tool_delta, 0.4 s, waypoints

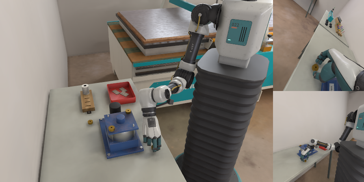R 76 724 699, 0 100 0, 15 0 -99, 32, tips 15 23 124, 24 70 126, 6 70 126, -10 40 66, -21 39 60. Base. Camera 754, 0 53 85, 100 1 0

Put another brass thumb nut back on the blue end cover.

R500500514500500500474t500508500i500491500m500491500r500500500l500500500 B500500500
